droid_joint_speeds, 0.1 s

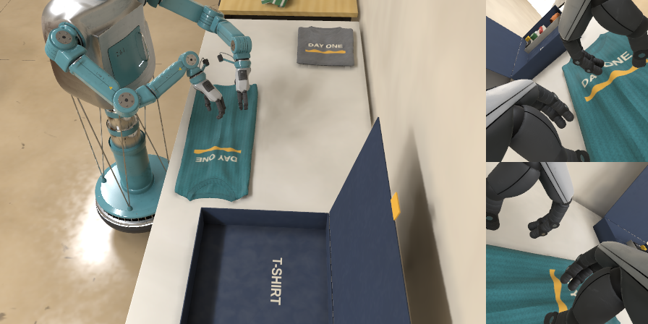R joints 60 5 -66 89 15 -100 77, 523 -4 143, 0 0 -100, 97 -26 0, 45, tips 15 17 124, 21 76 125, 4 77 125. L joints 65 24 -56 73 68 -63 -19, 589 94 142, 0 0 -100, -58 82 0, 45, tips 15 -17 124, 21 -76 125, 4 -77 125. Torso joints 345. Base. Camera 1414 -1303 1434, -36 61 -71, 87 48 -3

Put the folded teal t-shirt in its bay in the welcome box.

[0.00, 0.01, 0.01, 0.01, 0.00, 0.01, 0.00, 0.54, 0.000, 0.000, 0.000, 0.000, 0.000, 0.000, 0.000, 0.000, 0.000, 0.01, -0.01, 0.00, -0.01, -0.01, 0.00, 0.00, 0.54, 0.000, 0.000, 0.000, 0.000, 0.000, 0.000, 0.000, 0.000, 0.000, 0.000, -0.041, 0.301, -0.62]
